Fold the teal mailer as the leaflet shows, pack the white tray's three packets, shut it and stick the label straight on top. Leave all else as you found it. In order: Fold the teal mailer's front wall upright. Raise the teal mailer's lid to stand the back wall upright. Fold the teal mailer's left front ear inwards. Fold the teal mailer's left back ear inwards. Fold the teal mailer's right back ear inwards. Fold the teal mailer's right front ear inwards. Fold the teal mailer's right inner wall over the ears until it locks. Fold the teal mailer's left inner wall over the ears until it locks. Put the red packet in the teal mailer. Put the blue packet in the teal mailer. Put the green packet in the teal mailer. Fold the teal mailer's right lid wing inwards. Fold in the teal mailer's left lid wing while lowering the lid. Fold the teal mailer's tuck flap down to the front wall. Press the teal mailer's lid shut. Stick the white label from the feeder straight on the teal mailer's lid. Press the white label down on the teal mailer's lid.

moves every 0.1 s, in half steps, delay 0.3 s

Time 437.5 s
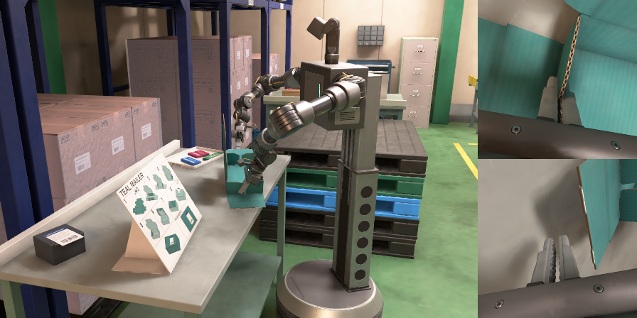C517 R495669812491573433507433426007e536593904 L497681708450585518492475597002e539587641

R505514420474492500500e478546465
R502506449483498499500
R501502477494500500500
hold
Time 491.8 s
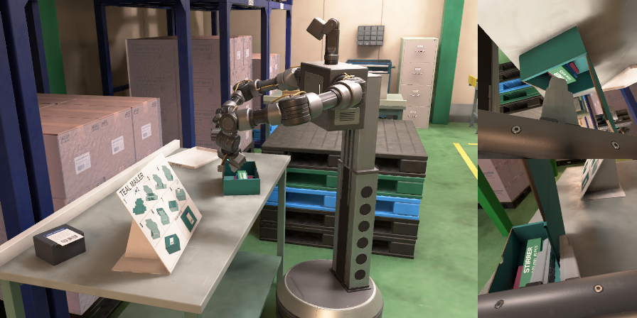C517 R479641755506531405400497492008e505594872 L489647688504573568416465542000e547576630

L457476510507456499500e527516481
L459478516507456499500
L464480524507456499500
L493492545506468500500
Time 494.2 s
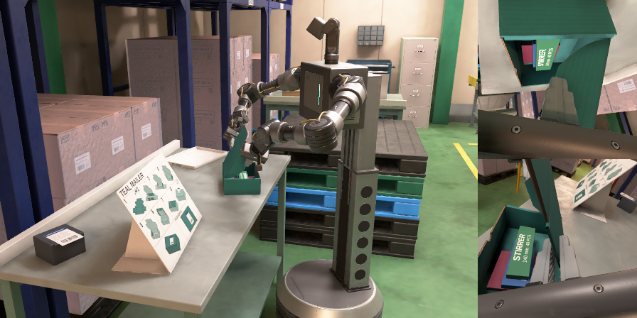C517 R492646756489525404419441494008e512601879 L507652712470567568406466493000e568595619

R523526501497500538500 L517530501
R515520500498500525500 L511520500
hold
hold
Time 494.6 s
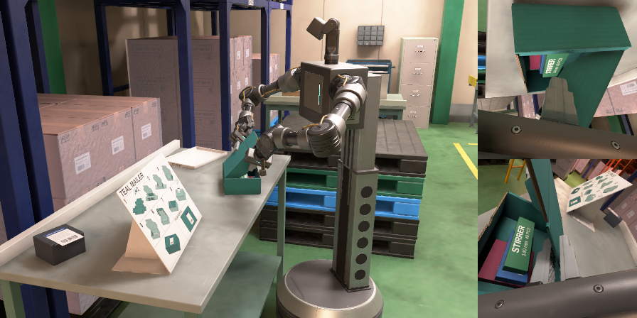C517 R497650757484519403436423495008e516607879 L510658712470567568406466493000e571599619

hold
L500476489496500494500
L503448477493500486500
L505416467488498478500
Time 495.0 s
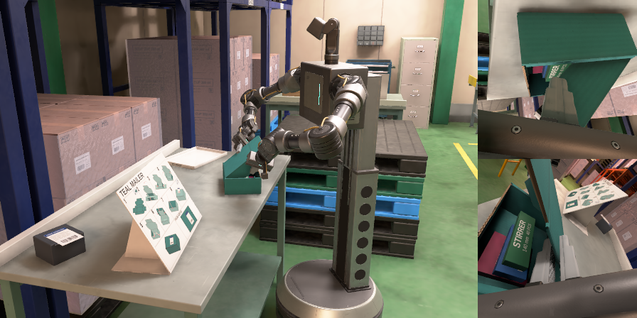C517 R497651757483518403440420495008e516608879 L511659712470567568406466493000e571600619

L510400471484498470500
R500498500500500500500 L514392497479498466500e432396520
R499498502499500497500 L516396528476498464500
R497496501500500496500 L512420565472498469500
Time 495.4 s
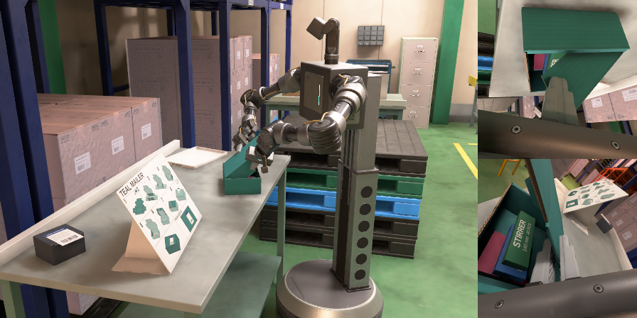C517 R497652757483519403440420495008e516608879 L512649708476573564404474494000e567589617

R497496503498500495500 L501450591471498475500
R497496501 L492480609472498484500
L488498614474498489500
L495510608476500495500e403462636
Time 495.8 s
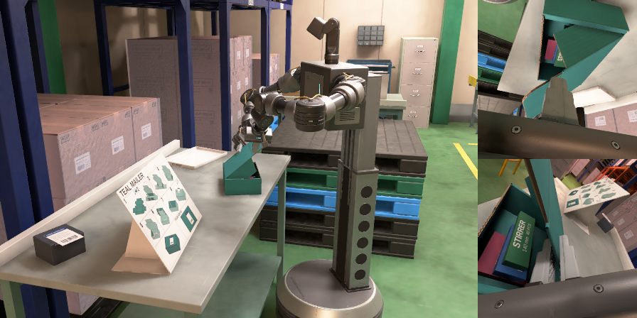C517 R497651756483520403438422495008e516607879 L514631717493586550400495494000e548572629

L507516600482500497500e427454621
L519528586488500504500e448474600
L529538572493500512500e463498580
L538554550495500522500
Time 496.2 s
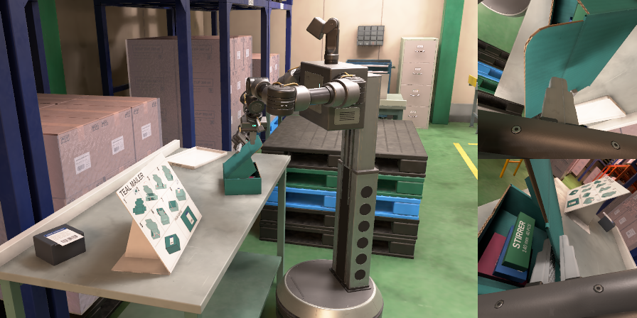C517 R497651757484520403437423495008e516608879 L512632737498593537400500494000e529565653

L539566536498500527500
L518576520499500534500
L488576508500500537500
L461564499500500537500
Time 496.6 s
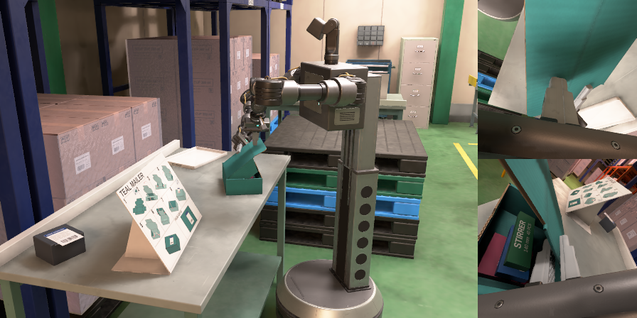C517 R497652757485520403438421493011e516607880 L518641748487594532401488494000e523567666

L451548493499500530500
L461530495499500519500
L477518497
hold
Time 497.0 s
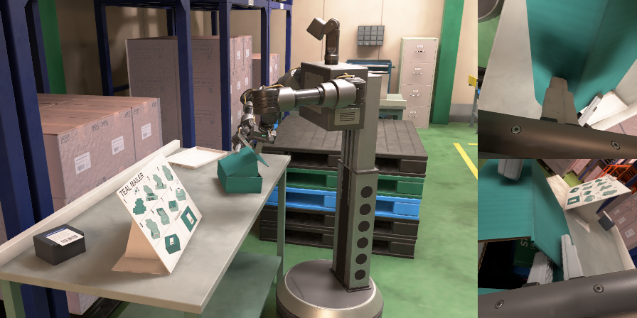C517 R496653758482521404439421493013e516607880 L516650748468589532405469494000e522576669

hold
hold
R508500497498498506500 L500508500502502496500
R512506496498498514500 L500516500501502492500
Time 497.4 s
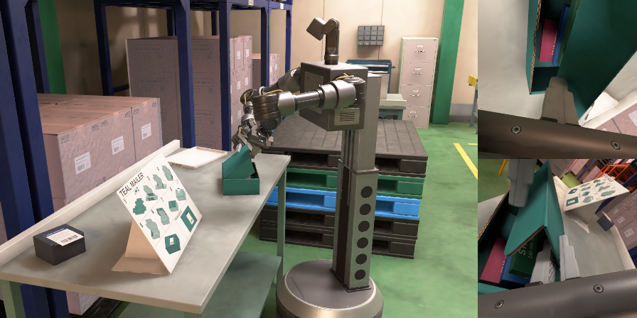C517 R496651757482520404438422495008e516608879 L512653748463588531407463494000e523579668

R516514498497498523500 L506526500501502492500
R518518499496498526500 L511530500
R518522499495498528500e510526491 L515534500501500498500
R518522499497498529500 L515536500
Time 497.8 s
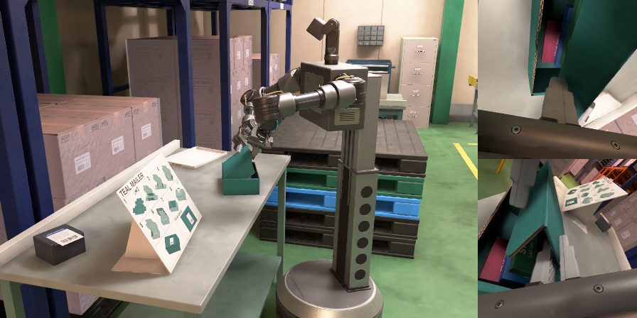C517 R497653757481518404444417495008e517610879 L512655748467589532406467495000e523581667

R516522498497498529500 L515536500
R516522498496498526500 L518530499
R512514498497498518500 L526504489501500498500
L532472479500500494500
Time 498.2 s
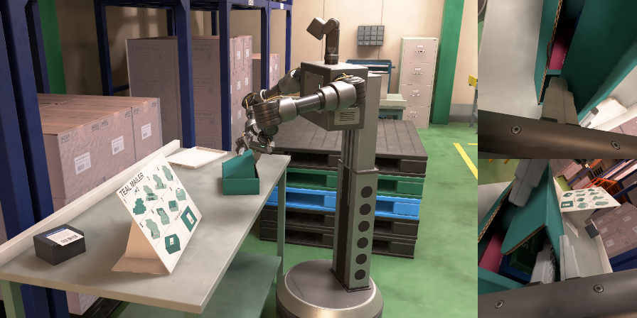C517 R500657757478513403462407497008e519614878 L516663748468589532406468495000e524587667

L522434468500500489500
L499414465501500487500
L453434477500500489500e506434464
R500500500498500499526 L420472489e507470477
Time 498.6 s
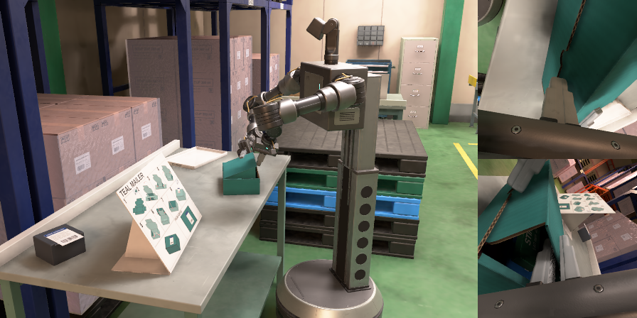C517 R501658757478511403468405497008e520617877 L520659745471590532404471495000e525584665

L419510497e505502489
R500500500500498500500 L444528499e504522495
R502496501511496500500 L475526498
R504494502522492500500
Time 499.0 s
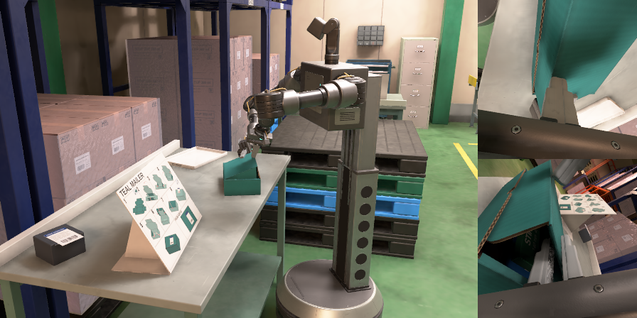C517 R501659757478511403467406497026e520617877 L509651742475591532403476495000e526576660

R500490504528490501500
R501492509528490501500
R500494526520492499500
R500496548
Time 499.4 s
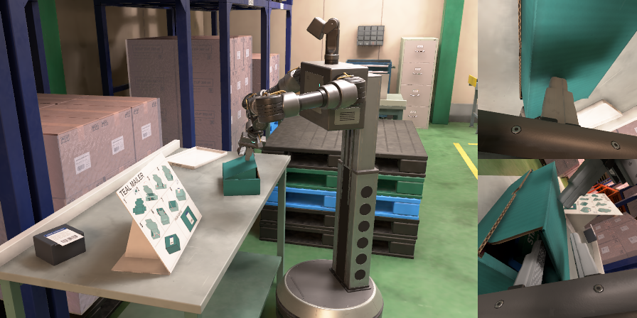C517 R502658757482521404468406486034e517611878 L506654742475591532403476495000e526579660

R499498575
R500496589e540464562
R501498587e539464557
R500498569
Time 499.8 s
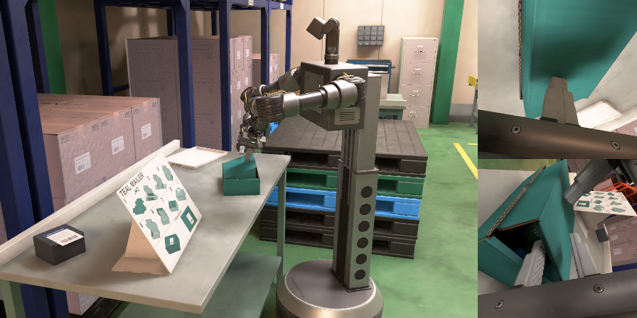C517 R501657765485529406468408476034e518604885 L506654742475591532403475495000e526579660

R499500540
hold
hold
R501500498
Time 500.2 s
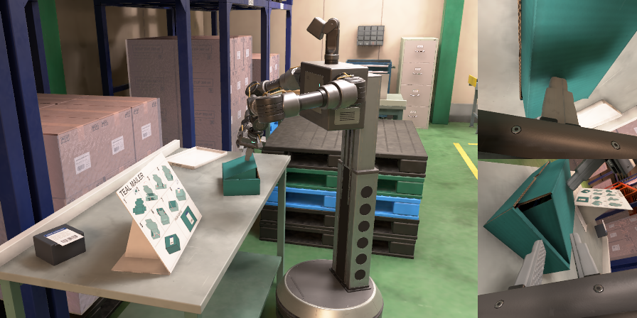C517 R501657779485529406468408477034e524598894 L506654742475591532403475495000e526579660

hold
R498498504499504497500 L504508500
R495494511497510492500 L507520499
R492488519493518484500 L512532498
R489480526492526477500 L512540498
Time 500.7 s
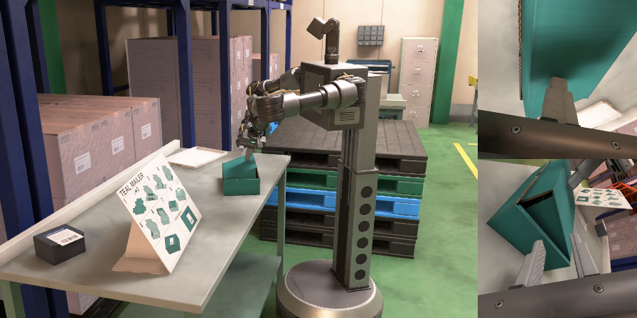C517 R501657779485529405468408477034e525598894 L506654742475591532403475495000e526579660

R487476527492530473500 L510542497
R485470526493530469500 L508540497
R482462518498528469500 L506534496
R475452507505522467500 L505526498
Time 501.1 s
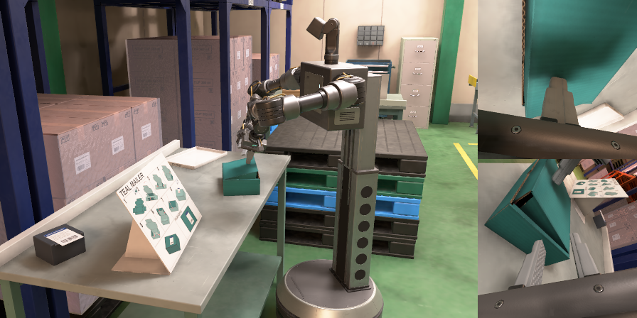C517 R500654783477528407456411485034e529597898 L508660742475591532403475495000e527585660

R473440493511516463500 L503518499
R471434486515512463500 L503510499
R473428482520510463500e460428486 L500492500
R473428480521510463500e450422475 L498466499
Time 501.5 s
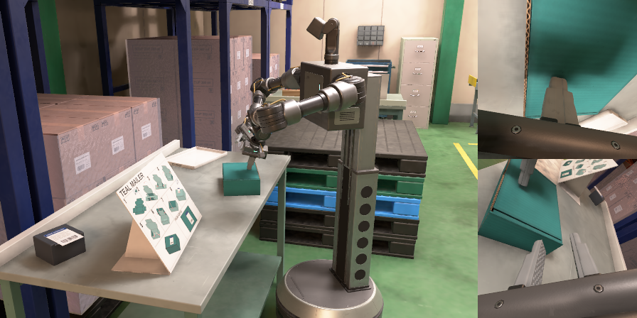C517 R496645785468535412434425494034e530591901 L509666742475591532403475495000e528589659

R473426480520510463510e445418465 L486436488501500503500
R477428482520510463500e446418458 L469416466502502512500
R479426483520508461500 L453412442503502519500
R482428482520508461500 L442418426505504524500
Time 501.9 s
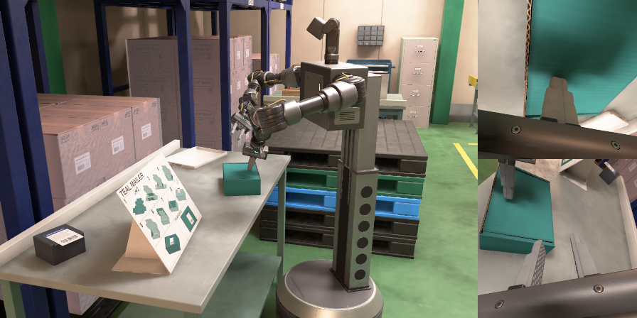C517 R491634782472551419420441491034e522577897 L508662742475591532403475495000e527585659

R484426481520510461500 L436426418506504526500
R486426481522510462500 L433430414506504528500
R488426482521510463500e465412438 L435430417503504529500e560474417
R488426482520510463500e470416436 L435430417503502529500
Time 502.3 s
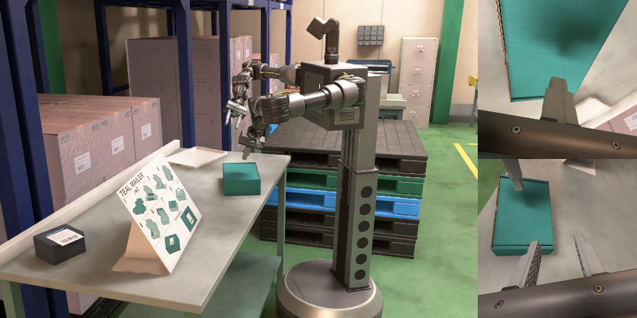C517 R487620779482566427408463489044e513562889 L500647731465587535407464496000e534576645

R490432483519508464500e476426443 L436428420506502528527
R493442486515506469500 L436430418506504528500
R496458490511504479500 L436428418506504528500
R498478495 L436430418506504528500
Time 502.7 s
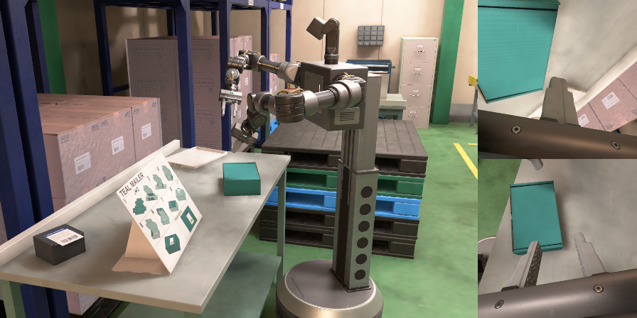C517 R485606776495578438401487492044e508547877 L487634716451578538415448497000e546572631

L438428420506504528500
L436428420504504528500
L436426420504502528500
L436428418506502528500
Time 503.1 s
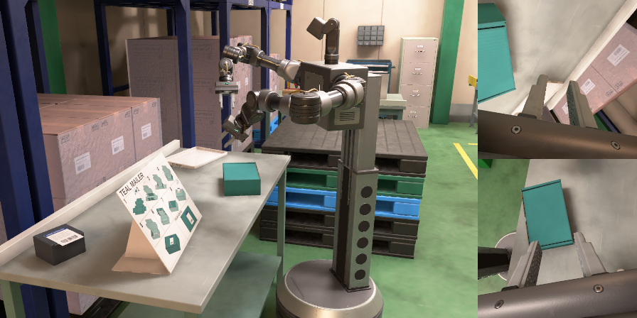C517 R484599774503582443400500494044e506542872 L476621700439567542425434497027e557572621

L439428417506502528500e532498481
L439428417505504530500e526494485
L443432423504504528500
L450442436504502523500
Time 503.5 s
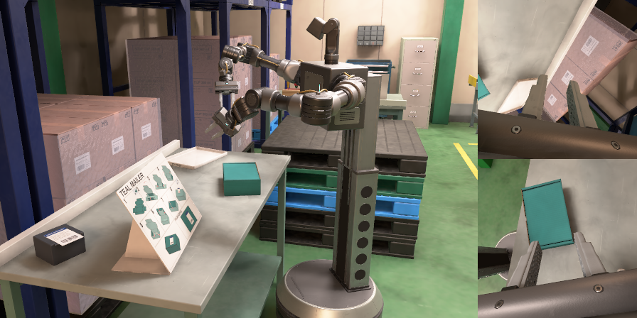C517 R484599774503582443400500494044e506542872 L462606683428552546440420496027e564571617

L466460456502502516500
R500500500 L483480478
L496496494501500503500
hold
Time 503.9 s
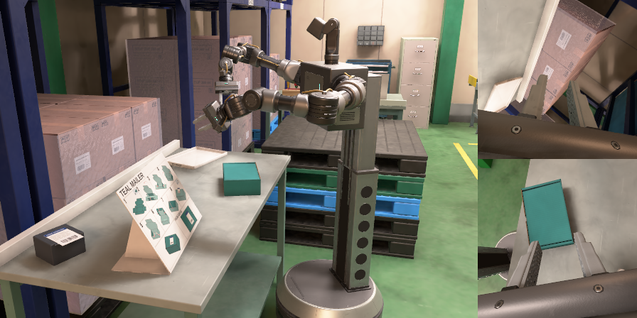C517 R484599774503582443400500494044e506542872 L453594670422540548453412495027e566570615

L502500501
hold
hold
hold
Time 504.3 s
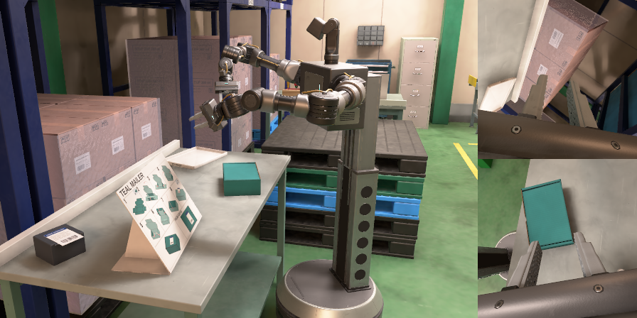C517 R484599774503582443400500494044e506542872 L453594670421539548454412495027e567571615

R499502502
hold
hold
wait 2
B500500505
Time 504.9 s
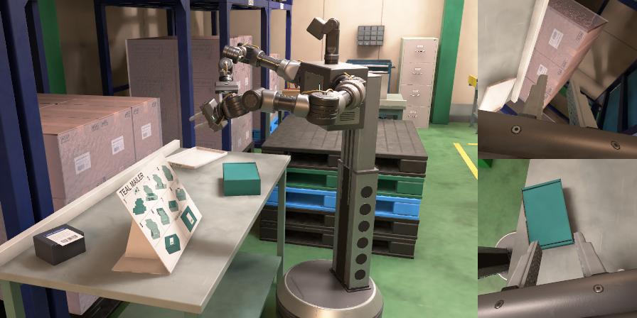C517 R484599775503582443400500494044e506542873 L453594670421539548454412495027e567571615

B500500513
B500500523
R502498496 L502500496 B500500533
L502500494 B500500542
L502500494 B500500551
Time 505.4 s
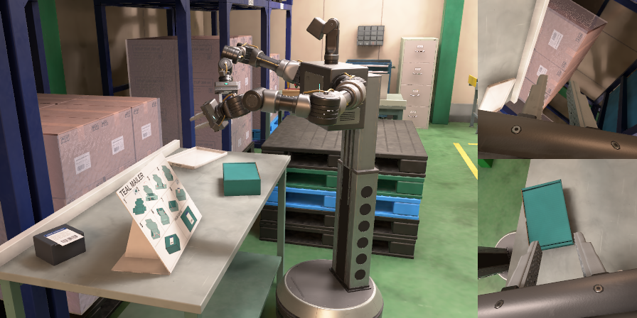C517 R483600772504582443400500492044e503542869 L455594666420539547454412494027e571571614

R501500498 B500500558
R501500498 L503500497 B500500565
B500500571
B500500576
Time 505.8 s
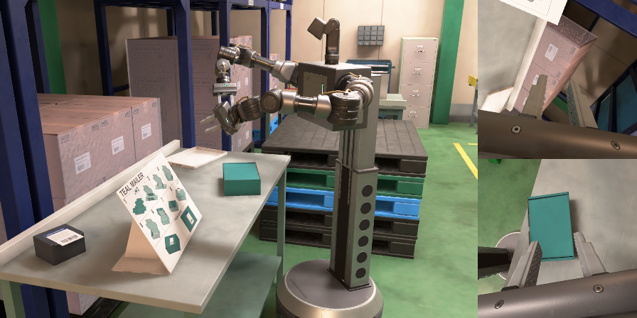C517 R484599752513582444403500478044e490542853 L471594643414539535455412487027e593571609

B500500581
R503500499 B500500584
B500500586
L502498501 B500500587
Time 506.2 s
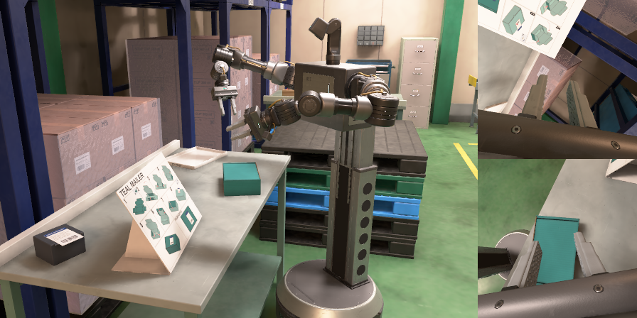C517 R489599728523582447408500460044e474542824 L496594619410539518458412479027e627571608

R502498501 B500500587
B500500586
B500500583
B500500579
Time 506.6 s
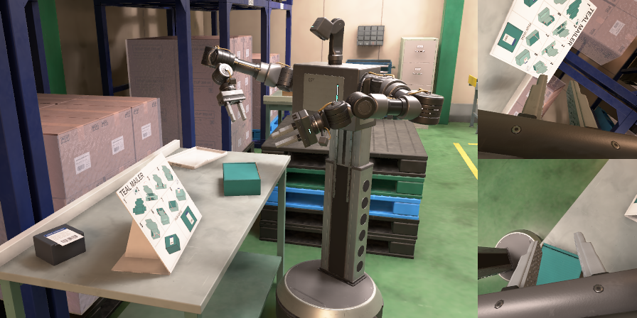C517 R504600695536582456423500437044e464542788 L541594592408539493465412469027e665571616

B500500575
B500500569
B500500562
R497500501 L497500501 B500500555
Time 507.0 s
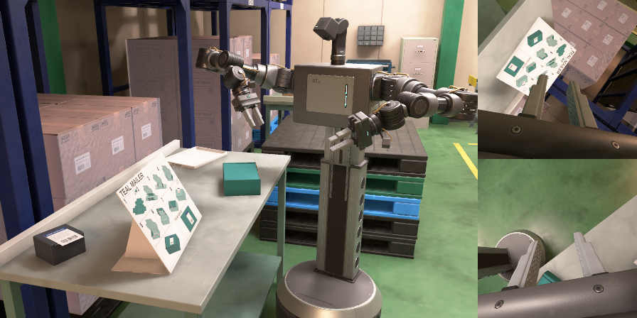C517 R521599674545582464437500422044e463542753 L578594580411539475472412462027e698571631

B500500547
B500500537
R497500503 B500500528
L496498500 B500500518
